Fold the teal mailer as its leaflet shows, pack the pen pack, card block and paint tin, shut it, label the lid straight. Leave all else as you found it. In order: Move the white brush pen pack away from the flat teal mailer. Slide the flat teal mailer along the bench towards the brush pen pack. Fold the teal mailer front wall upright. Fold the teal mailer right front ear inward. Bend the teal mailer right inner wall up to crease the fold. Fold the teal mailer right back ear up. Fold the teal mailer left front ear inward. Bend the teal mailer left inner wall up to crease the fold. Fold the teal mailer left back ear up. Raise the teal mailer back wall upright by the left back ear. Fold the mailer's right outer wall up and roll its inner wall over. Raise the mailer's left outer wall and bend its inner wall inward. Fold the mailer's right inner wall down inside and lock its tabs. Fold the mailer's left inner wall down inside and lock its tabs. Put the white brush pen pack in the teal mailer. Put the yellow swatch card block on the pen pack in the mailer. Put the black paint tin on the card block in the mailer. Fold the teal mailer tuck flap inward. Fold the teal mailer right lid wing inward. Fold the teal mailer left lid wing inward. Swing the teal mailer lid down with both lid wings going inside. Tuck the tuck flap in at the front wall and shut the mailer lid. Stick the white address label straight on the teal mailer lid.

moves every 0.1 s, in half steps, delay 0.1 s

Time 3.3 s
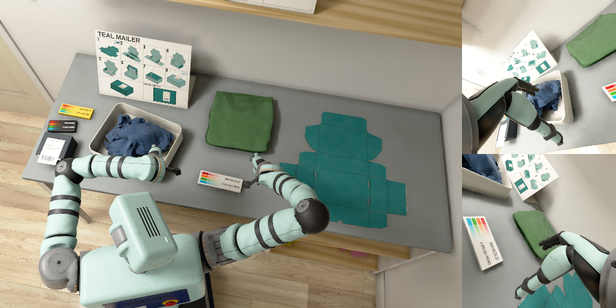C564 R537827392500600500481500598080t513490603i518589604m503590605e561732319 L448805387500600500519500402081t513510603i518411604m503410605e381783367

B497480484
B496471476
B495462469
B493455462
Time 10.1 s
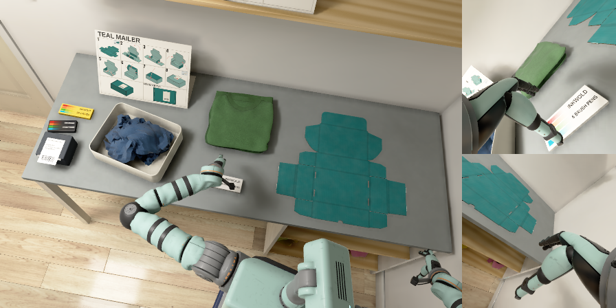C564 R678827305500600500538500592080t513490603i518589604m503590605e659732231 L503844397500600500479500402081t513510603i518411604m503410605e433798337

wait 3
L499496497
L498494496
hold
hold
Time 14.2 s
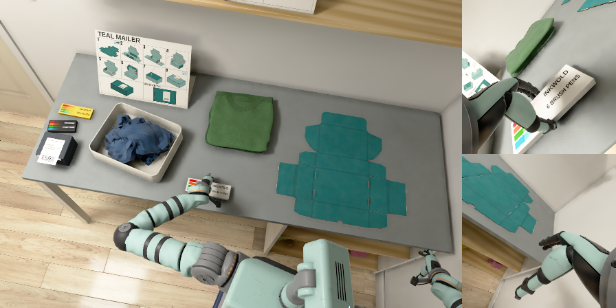C564 R678827305500600500538500592080t513490603i518589604m503590605e659732231 L492868387500600500480500402056t513492604i517423606m503424605e428806321

hold
hold
R500498500 L499498497
R506498509501498498500
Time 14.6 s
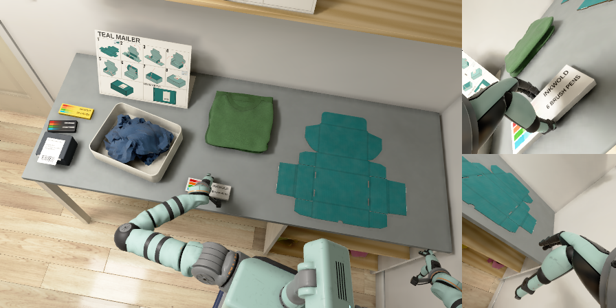C564 R678827305500600500538500592080t513490603i518589604m503590605e659732231 L492869388500600500480500402056t512492604i517424606m503424605e429807321

R515498521503494495500
R525498538507490490500e534542496
R534500553509486487500e549564494
R540500567509484487500e556578503
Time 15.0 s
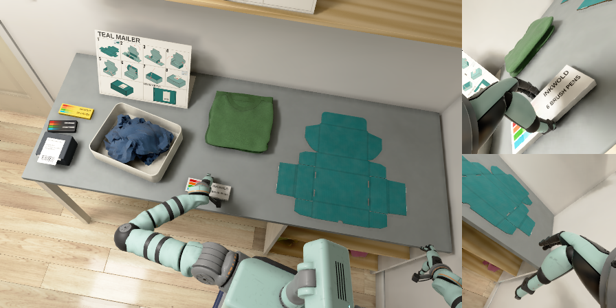C564 R682827310504600502534496594080t513490603i518589604m503590605e664737231 L492869387500600500480500402056t512492604i517424606m503424605e429807321

R544500579510484485500e560594510
R542502589511482486500
R537504593510482488500
R529510595507482490500
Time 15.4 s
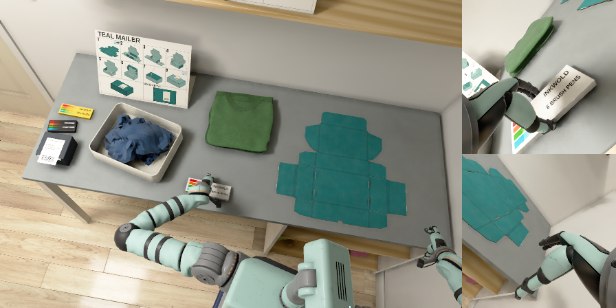C564 R691828328513599510521487597080t513490603i518589604m503590605e677758234 L492869387500600500480500402056t512492604i517424606m503424605e429807321

R517518595506482494500e531632558
R502526592506478499500e518634571
R488532585502476504500e503624576
R472536580500474507500e490612582
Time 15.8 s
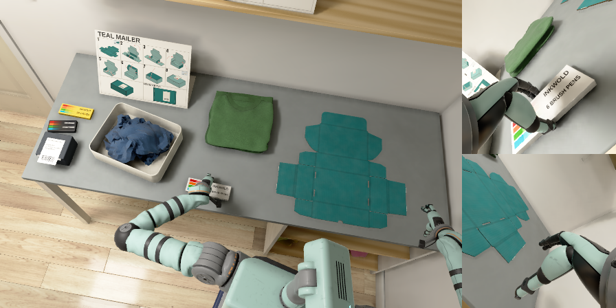C564 R695833349514598516505484598080t513490603i518589604m503590605e684786247 L492869387500600499480500402056t512492604i517424606m503424605e429807321

R460540572502472508500e479600580
R451538564501472510500e471584574
R448534554501474510500e468568567
R451526542503478509500e470552554 Lt502479497
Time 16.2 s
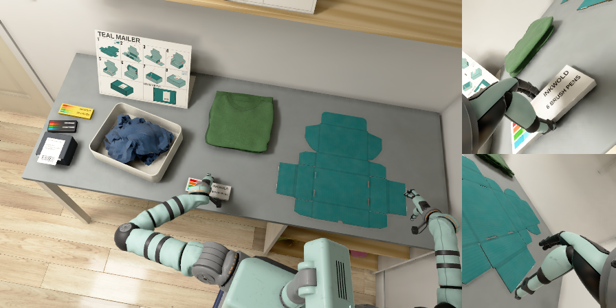C564 R687842366503599517486484598080t513490603i518589604m503590605e680808264 L492869388500600500480500402056t512492604i517424606m503424605e428807321

R460518529503482507500e475536539
R476510515502488504500e484522525
R490502505
R496498499
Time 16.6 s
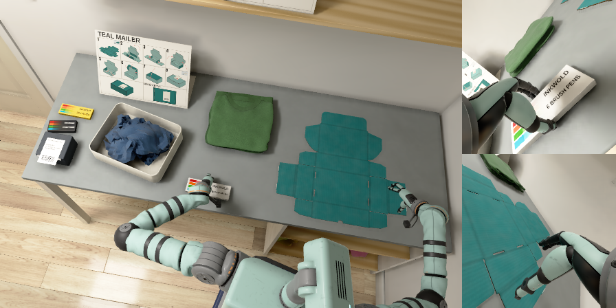C564 R678847373495598518473481594080t513490603i518589604m503590605e674816273 L492869388500600500480500402056t513492604i517424606m503424605e428807321

hold
hold
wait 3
R501494496
hold
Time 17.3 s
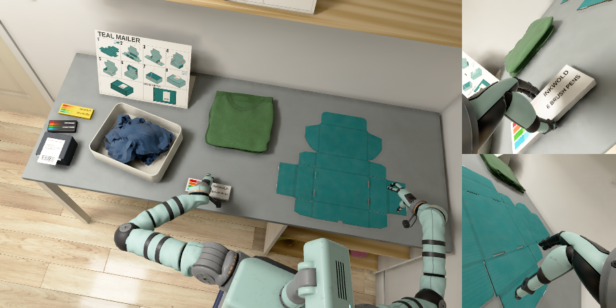C564 R678847373495598518473481594080t513490603i518589604m503590605e674816273 L492869387500600499480500402056t513492604i517424606m503424605e428807321

hold
R499520497 Lt500481498i500509501m501509500
R499542497 Lt500491500i500504501m500504500
R499550497 Lt500501500i499500500m499500500
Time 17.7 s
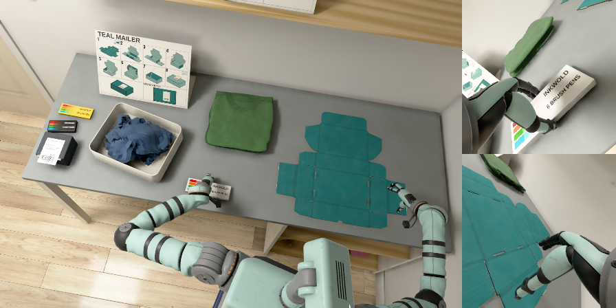C564 R678849373495598518473481594080t513490603i518589604m503590605e674817273 L492869387500600499480500402056t513492604i517423606m503424605e428807321

R500546500 Lt500501500i500499500m500499500
R498528499 Lt500501500i500498500m500498500
Lt500501500i500498500m500498500
Lt500503500i500497500m500496500
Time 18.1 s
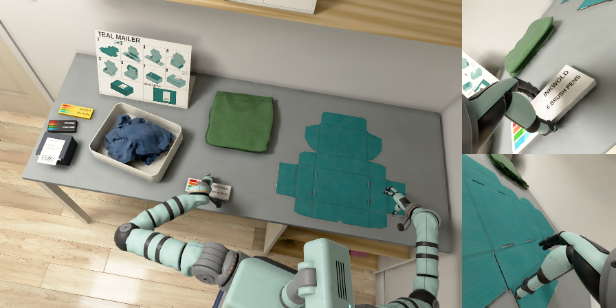C564 R678859373495598518473481594080t513490603i518589604m503590605e671821273 L492869388500600500480500402061t513495605i517421606m503422605e428807321

L499496497t500513500i500491499m500491500
L501484498t500516499m500490500
L500466500i501494499
L498436499t500505499
